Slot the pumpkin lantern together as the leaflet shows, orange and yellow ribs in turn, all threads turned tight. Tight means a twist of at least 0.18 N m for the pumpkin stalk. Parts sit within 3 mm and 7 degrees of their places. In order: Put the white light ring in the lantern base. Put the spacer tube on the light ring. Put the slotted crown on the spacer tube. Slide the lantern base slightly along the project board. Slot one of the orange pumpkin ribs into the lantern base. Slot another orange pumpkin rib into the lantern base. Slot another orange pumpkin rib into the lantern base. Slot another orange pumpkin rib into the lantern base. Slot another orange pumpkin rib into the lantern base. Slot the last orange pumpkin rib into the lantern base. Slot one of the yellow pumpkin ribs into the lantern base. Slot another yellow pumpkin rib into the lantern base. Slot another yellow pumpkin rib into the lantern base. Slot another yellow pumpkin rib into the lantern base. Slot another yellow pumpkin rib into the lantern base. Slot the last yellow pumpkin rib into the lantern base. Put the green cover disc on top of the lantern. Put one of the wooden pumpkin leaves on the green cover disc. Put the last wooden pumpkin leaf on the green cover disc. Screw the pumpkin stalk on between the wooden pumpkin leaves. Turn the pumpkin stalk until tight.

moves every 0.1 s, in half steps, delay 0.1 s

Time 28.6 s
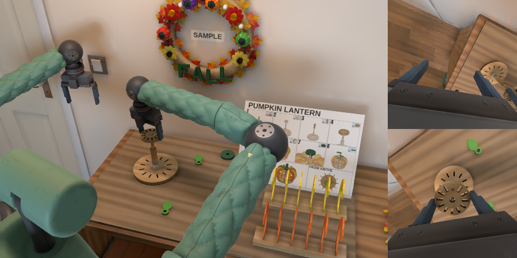C535 R451711545507599512584500445081e542657454 L381693582500600500598500482110e279678519

hold
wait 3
R500510497
R500524497
R500542497
R502552499
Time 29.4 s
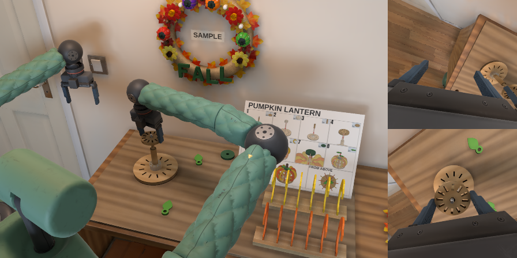C535 R451715545508599512584500445081e542659454 L381693582500600500598500482110e279678519

R500548497
R500536497e493520511
R500518497e492512509
hold
hold
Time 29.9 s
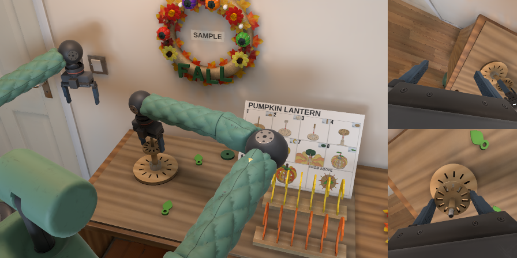C535 R451725545508599512584500445081e543664455 L381693582500600500598500482110e279678519

hold
hold
R500496497500500500515
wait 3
R500490497
R500476497
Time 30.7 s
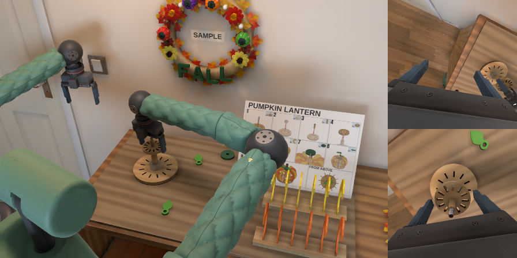C535 R451725545508599512584500445096e543664455 L381693582500600500598500482110e279678519

R500472497500500500460
R502484496500500500460
R502494496500500500460
R500498497500500500460
R500496497500500500460
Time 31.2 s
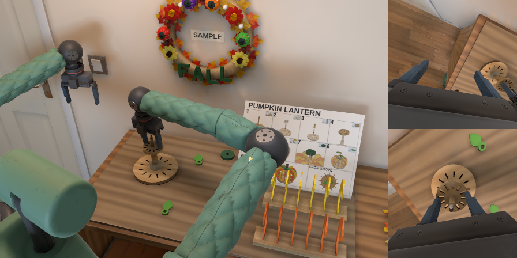C535 R451721545507599512584500445056e543663455 L381693582500600500598500482110e279678519

R500496497500500500461
hold
hold
R497492492
R493486485
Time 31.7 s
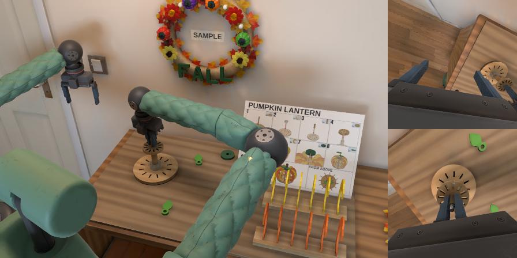C535 R451721545508599512584500445012e543663455 L381693582500600500598500482110e279678519

R487482477
R483488472
R486494476
R492504486
R498506494
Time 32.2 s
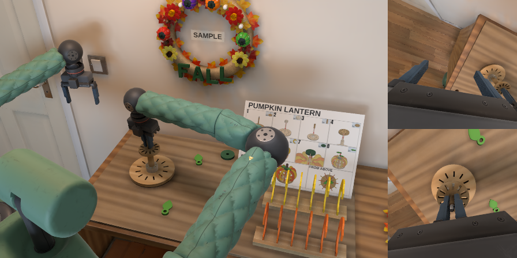C535 R448720540508599512584500445012e543662454 L381693582500600500598500482110e279678519

hold
hold
hold
R500498497502500499518
hold
hold
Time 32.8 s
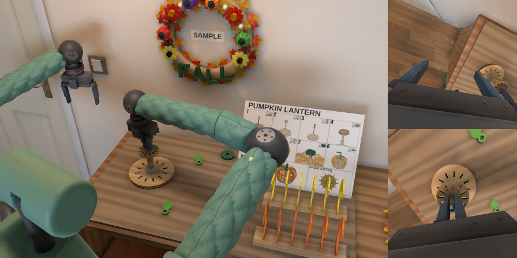C535 R448721540508599512584500445012e543662455 L381693582500600500598500482110e279678519

hold
R500482497
R500458497e490484503
R505432491e493470495
R518416481498498501500e504470486
